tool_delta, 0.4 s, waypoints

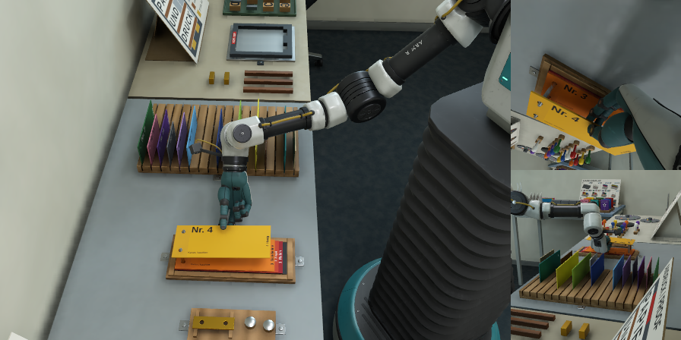R -77 977 712, -12 8 -99, 10 99 7, 0, tips 14 41 124, 23 53 125, 6 54 125, -10 43 56, -22 42 51. Base. Camera 1853, 0 74 68, 100 0 0

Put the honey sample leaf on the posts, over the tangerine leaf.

R498500498500500500500t501517493i498491496m501493496r500500500l501500500 B500500500
